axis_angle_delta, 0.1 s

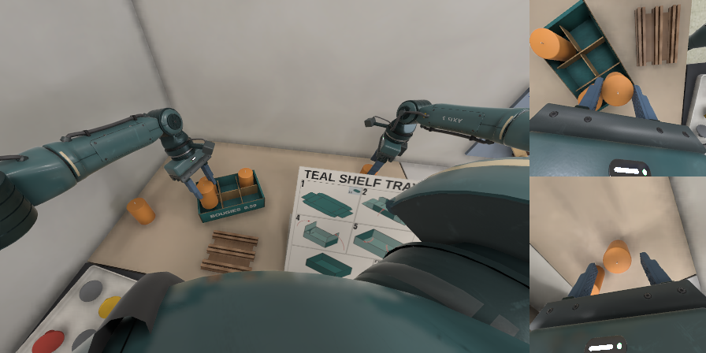R 361 -603 948, 9 6 -99, 56 -83 0, 76. L 506 -51 977, -24 -17 -95, -57 82 0, 51. Base. Head -28 47. Camera 100 -37 1417, 61 -32 -73, -46 -89 0

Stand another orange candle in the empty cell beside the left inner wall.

right position: 0.0 0.0 -1.9
left position: 0.0 0.0 -2.9; gripper: 4.3
base: 0.0 0.0 0.0
